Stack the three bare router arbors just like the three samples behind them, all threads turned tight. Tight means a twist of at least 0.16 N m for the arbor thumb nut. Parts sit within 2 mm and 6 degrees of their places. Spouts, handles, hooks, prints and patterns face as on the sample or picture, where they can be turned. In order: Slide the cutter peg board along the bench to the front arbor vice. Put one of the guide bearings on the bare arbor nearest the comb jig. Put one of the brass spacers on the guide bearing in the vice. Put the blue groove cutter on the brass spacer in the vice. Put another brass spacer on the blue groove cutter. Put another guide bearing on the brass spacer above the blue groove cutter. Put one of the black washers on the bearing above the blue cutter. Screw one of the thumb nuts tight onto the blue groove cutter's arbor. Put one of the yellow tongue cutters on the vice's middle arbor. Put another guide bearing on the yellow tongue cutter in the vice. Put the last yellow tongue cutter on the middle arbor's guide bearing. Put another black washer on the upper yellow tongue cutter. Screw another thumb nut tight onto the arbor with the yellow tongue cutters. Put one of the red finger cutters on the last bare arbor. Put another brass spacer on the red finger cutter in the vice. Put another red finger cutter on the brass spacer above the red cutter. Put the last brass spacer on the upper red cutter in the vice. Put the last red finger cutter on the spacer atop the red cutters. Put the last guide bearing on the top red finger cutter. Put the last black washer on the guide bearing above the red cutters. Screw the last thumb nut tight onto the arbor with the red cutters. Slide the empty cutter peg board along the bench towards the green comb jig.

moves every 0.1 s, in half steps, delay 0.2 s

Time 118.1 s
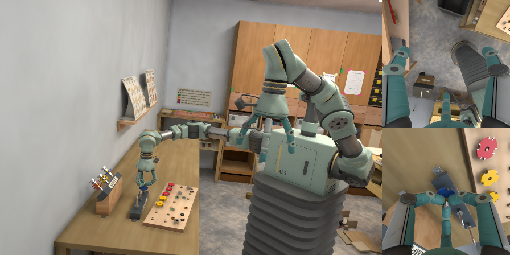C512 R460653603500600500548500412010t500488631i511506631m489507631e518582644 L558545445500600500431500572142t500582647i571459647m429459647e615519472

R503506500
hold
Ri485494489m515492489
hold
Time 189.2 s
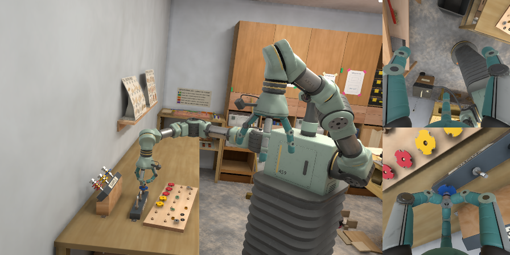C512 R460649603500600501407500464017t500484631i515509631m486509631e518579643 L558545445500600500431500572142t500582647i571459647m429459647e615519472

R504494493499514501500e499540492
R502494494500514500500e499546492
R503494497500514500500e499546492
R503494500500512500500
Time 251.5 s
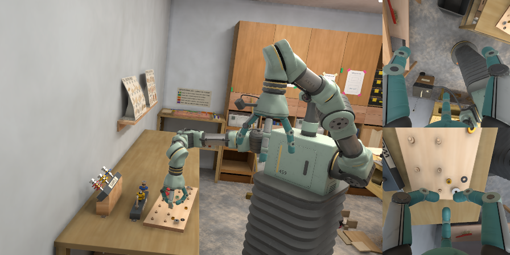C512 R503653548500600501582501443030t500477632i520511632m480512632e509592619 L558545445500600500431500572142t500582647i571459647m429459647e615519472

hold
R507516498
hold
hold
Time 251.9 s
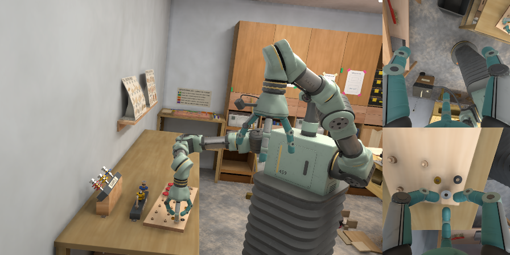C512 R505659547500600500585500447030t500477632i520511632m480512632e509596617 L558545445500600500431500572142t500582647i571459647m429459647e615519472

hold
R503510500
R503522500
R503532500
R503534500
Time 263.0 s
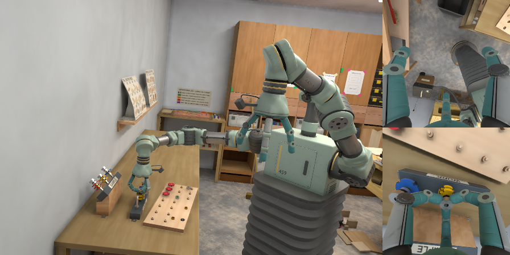C512 R460652583500600500440500420017t500484631i514507631m485508631e512589631 L558545445500600500431500572142t500582647i571459647m429459647e615519472

R501496499500572500500
R501496499500554500500
R501496499500546503500
R501496499500544503500
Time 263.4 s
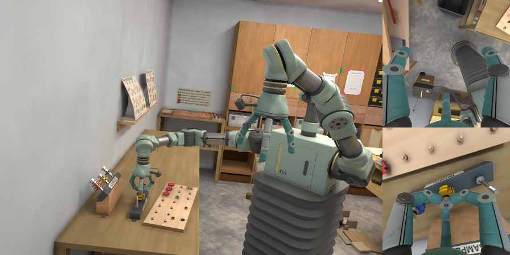C512 R460652583500600500414500448017t500484631i514507631m485508631e512591631 L558545445500600500431500572142t500582647i571459647m429459647e615519472

R501496499500542503500e500538484
R501496499500536500500e502548480
R500498500500524500500
hold
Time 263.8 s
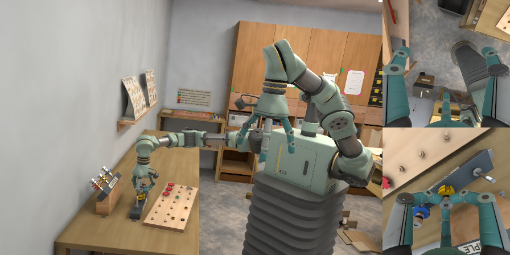C512 R460652583500600500404500471017t500484631i514507631m485508631e513594630 L558545445500600500431500572142t500582647i571459647m429459647e615519472

R501496501
hold
hold
hold
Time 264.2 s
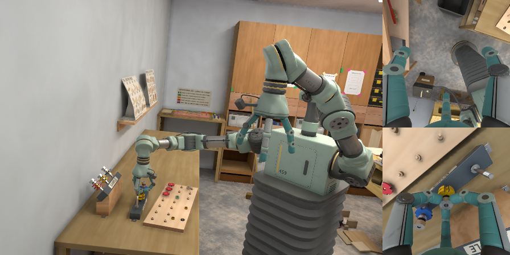C512 R460652583500600500403500475017t500484631i514507631m485508631e513597629 L558545445500600500431500572142t500582647i571459647m429459647e615519472

Rt500506496i490497495m509494494
Rt500501500i499500500m501500500
Rt500499500i501501500m499500500
Rt500498500i502501500m498501500
Rt500497499i502502499m497501499
Rt500497499i502502499m497502499
R503498500t500497499i502502499m498501500
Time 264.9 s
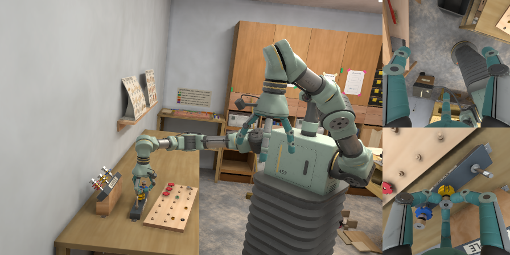C512 R460651583500600500403500474022t500481632i516508632m483509632e513597629 L558545445500600500431500572142t500582647i571459647m429459647e615519472

Rt500498500
Rt500499501i502501501m499501501
Rt500499501
R503496500500476500500t500499501i502501502m499502501
R503496500500432500500
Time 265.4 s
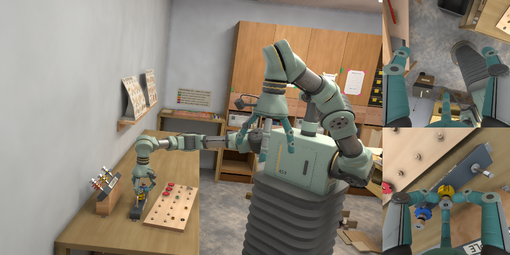C512 R460652583500600500403500474028t500477632i519510631m480510632e513597629 L558545445500600500431500572142t500582647i571459647m429459647e615519472

R503496500500392500500i501501501
R504496501500364500500
R504496501500354500500
R504496501500350500500
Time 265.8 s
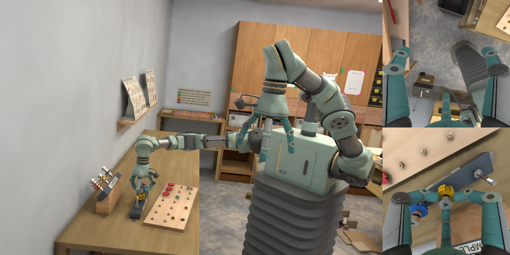C512 R459652583500600500424500435031t500477632i520511633m480512632e513595630 L558545445500600500431500572142t500582647i571459647m429459647e615519472

R503496500500348500500
R503496500500348500500
R503496500500348500500
R504496501500348500500
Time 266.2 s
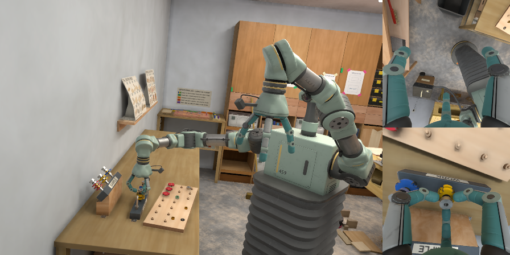C512 R460652583500600500484500401031t500477632i520511633m480512632e513592630 L558545445500600500431500572142t500582647i571459647m429459647e615519472

R504496501500348500500
R504494498500348500500
R503496500501348501500
R503494500500348500500
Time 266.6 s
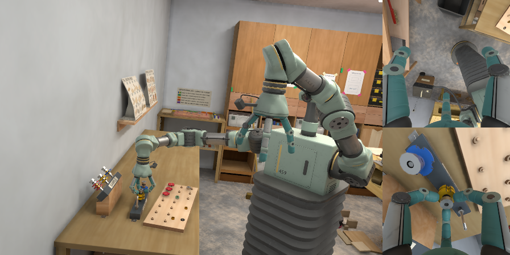C512 R460652583500600500568500427031t500477632i520511633m480512632e512590631 L558545445500600500431500572142t500582647i571459647m429459647e615519472

R504496501500348500500
R503496500500348500500
R503496500500346500500
R503496500500346500500
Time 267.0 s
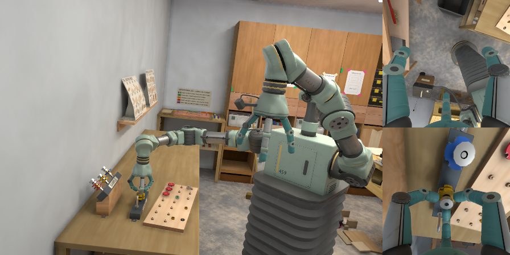C512 R460651583500600500600500500031t500477632i520511633m480512632e512588631 L558545445500600500431500572142t500582647i571459647m429459647e615519472

R503494500500348500500
R504496501500348500500
R504496501500348500500
R504496501500348500500
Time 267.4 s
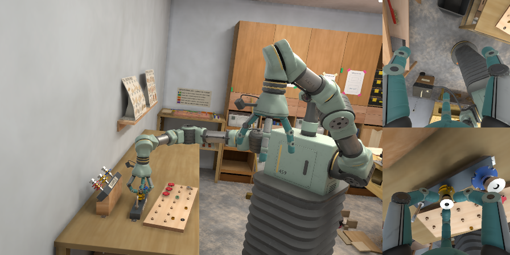C512 R459651583500600500576500565031t500477632i520511633m480512632e512586631 L558545445500600500431500572142t500582647i571459647m429459647e615519472

R503494500499348501500
R503496500499348501500
R503496500500348500500
R503496500500348500500
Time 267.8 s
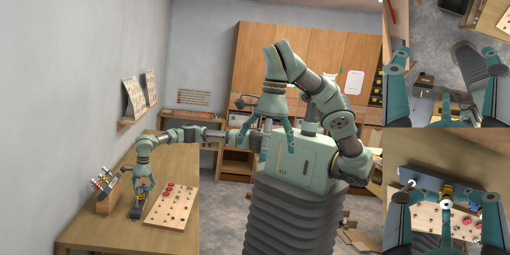C512 R460651583500600500505500600031t500477632i520511633m480512632e512584631 L558545445500600500431500572142t500582647i571459647m429459647e615519472

R503496500500348500500
R504496498500346500500
R504496501500346500500
R504494501500346500500
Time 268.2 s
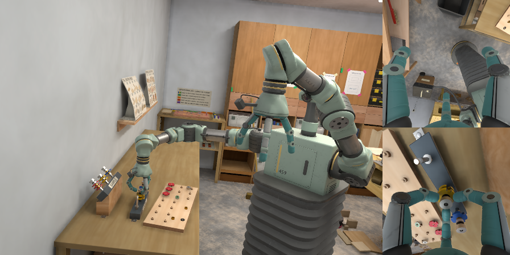C512 R460651583500600500424500565031t500477632i520511633m480512632e512583631 L558545445500600500431500572142t500582647i571459647m429459647e615519472

R504496501500372500500
R503496500500416500500
hold
R503496500
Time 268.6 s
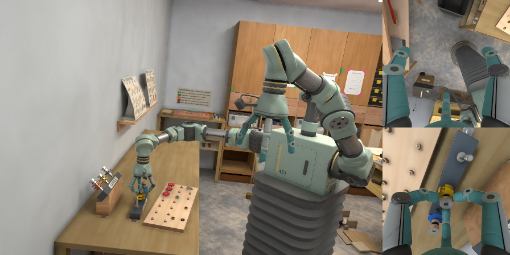C512 R460651583500600500400500504031t500477632i520511633m480512632e512582631 L558545445500600500431500572142t500582647i571459647m429459647e615519472

hold
hold
hold
Rt500505500i496498500m504498500
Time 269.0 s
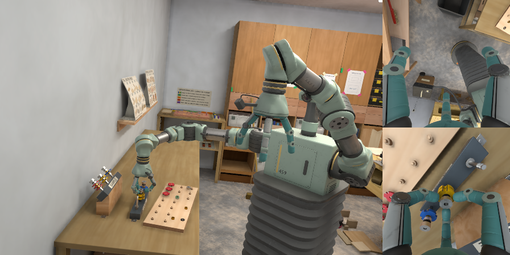C512 R460651583500600500400500493031t500477632i520511633m480512632e511582631 L558545445500600500431500572142t500582647i571459647m429459647e615519472

hold
Ri496498500m504498500
Rt500503500i496497500m504498500
Rt500498500i496497500m504498500
Ri500500499m502499500
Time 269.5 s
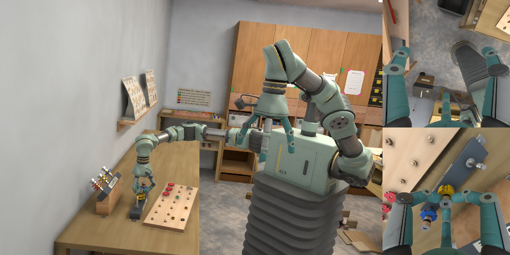C512 R460651583500600500400500493021t500480632i516509633m484509633e511582631 L558545445500600500431500572142t500582647i571459647m429459647e615519472

Rt500504497i493496495m507496495
Rt500511493i485492488m514492489
Rt500515491i480489484m519489484
Rt500510495i485492489m514492490
R506494500499522501500t500508496i487493491m512493492
